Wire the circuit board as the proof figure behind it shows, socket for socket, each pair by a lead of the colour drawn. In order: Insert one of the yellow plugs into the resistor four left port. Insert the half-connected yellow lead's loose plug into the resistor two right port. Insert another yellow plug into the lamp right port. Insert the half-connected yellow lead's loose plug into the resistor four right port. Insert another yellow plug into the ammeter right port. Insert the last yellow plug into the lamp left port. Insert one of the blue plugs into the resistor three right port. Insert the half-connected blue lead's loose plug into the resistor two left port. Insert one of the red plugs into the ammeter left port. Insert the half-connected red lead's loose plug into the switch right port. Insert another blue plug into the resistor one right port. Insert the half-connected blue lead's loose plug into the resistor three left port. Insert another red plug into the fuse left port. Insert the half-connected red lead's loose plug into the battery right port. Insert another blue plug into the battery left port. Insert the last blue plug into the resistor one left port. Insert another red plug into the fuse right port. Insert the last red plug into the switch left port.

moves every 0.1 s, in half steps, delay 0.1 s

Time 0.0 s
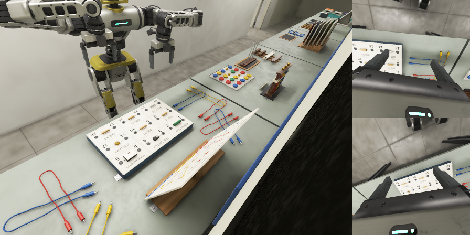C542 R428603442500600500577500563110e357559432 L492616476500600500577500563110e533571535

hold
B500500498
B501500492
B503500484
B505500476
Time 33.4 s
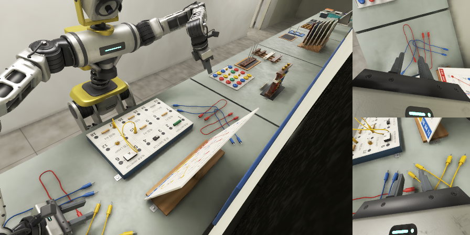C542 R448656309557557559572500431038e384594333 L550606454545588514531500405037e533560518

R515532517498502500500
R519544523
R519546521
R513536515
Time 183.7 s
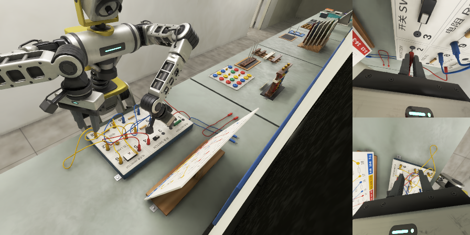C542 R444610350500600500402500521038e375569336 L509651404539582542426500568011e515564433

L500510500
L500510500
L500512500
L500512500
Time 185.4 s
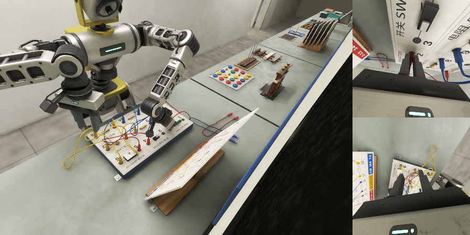C542 R444610350500600500402500521038e375569336 L510656405539582542426500568011e517569433

L498514498500502500500
L498516498
hold
L498508498
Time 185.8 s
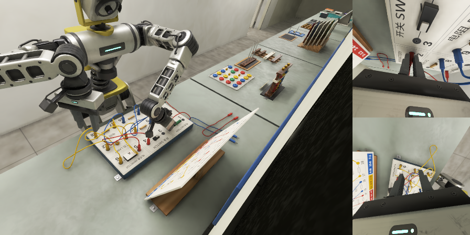C542 R444610350500600499402500521038e375568336 L509656405540581543427500568011e516570433

L498502498
hold
L498500498
hold
hold
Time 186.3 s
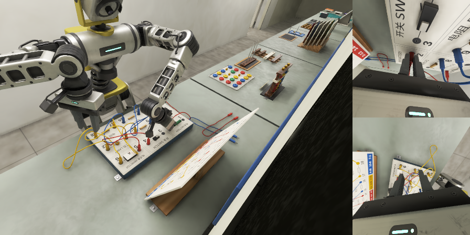C542 R444610350500600500402500521038e375569336 L509656405539582542427500568011e516570433

L498500498498500500514
hold
hold
hold
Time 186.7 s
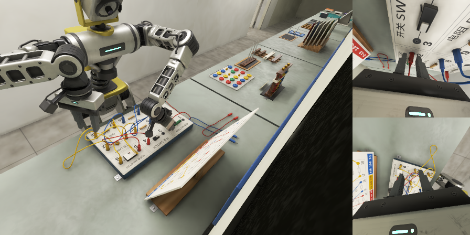C542 R444610350500600500402500521038e375569336 L509656404539582542427501568025e516569433

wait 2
L492478494
L487454485500500502500
L491438480490498510500
L503436480477496517500
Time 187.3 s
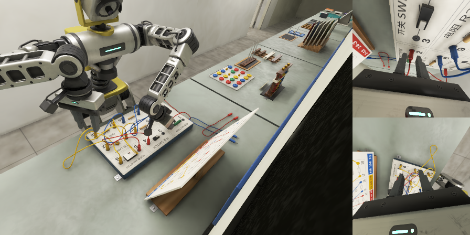C542 R444610350500600500402500521038e375569336 L508651403539582541427500568025e516567433

L523454487465494525500
L534478493459490530500
L544492496457486532500
L546496498455484530500
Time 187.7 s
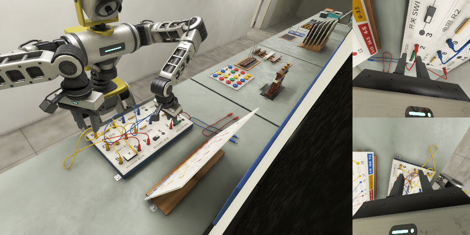C542 R444610350500600500402500521038e375569336 L511641400522595522423503564025e526560447

L548496498455482528500
L550498500455478526504e544522610
L554500498453476524500
L558498500453474522500
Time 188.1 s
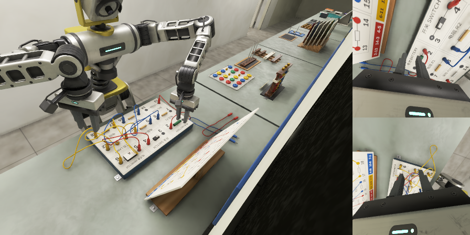C542 R444610350500600500402500521038e375569336 L522641399500600491415505552029e539564471

L560498500455472520500
L564500502457470516503
L566502502458468512500
L570502503458464510500
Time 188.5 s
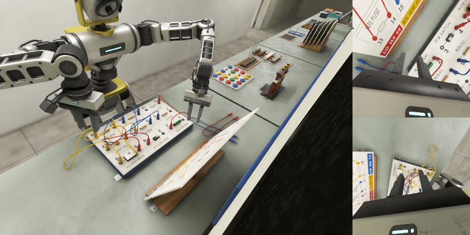C542 R444610350500600500402500521038e375569336 L536640399492588454404506528032e543574497

L574504505458462508500
L578504507460460507504
L580508509464456503500
L580510511468454501500
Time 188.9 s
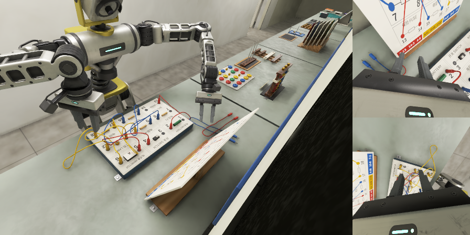C542 R444610350500600500402500521038e375569336 L550641400502572431400505502036e541580507

L576514511474454499500
L574518511480456497500
L574526513486454497500
L575534515492450500503
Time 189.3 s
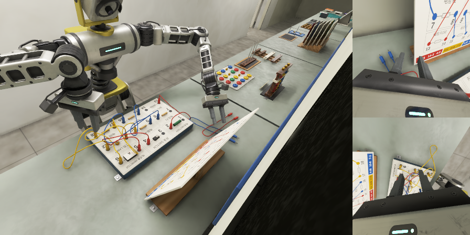C542 R444610350500600500402500521038e375569336 L566644403527558423405502469036e540588512

L566542510498454504500
L548548502502466504500
L528538497502480504500
L512524496502492502500
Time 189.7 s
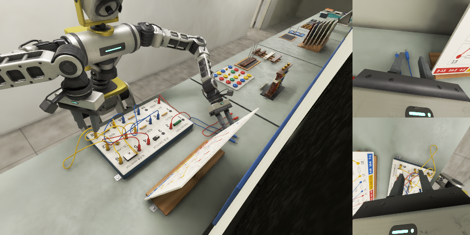C542 R444610350500600500402500521038e375569336 L580653405549557433419500441039e539599508

L504510498
hold
L500500500
hold
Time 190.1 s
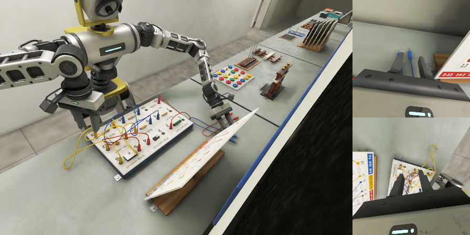C542 R444610350500600500402500521038e375569336 L582656404550558436421500438039e539601506

hold
L504506494500510500496
L509516486500520500493
L513528480500524500500
L515532477500524498500
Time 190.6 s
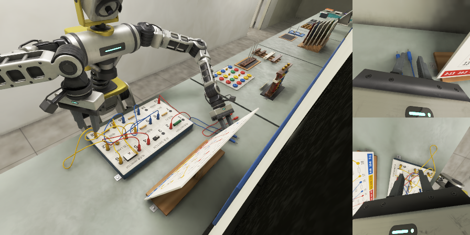C542 R444610350500600500402500521038e375569336 L583659402543558430415500448032e540600504

L515534477500518498500
L513532480
L508524488500502500500
L502514494
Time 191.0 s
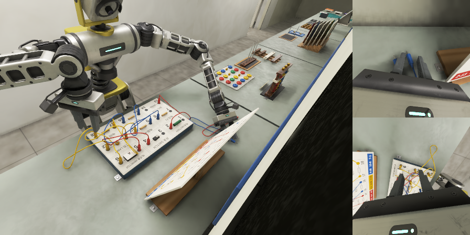C542 R444610350500600500402500521038e375569336 L586665398537557427411500455032e541600498

hold
L500502498
hold
L500502500500500500468
hold
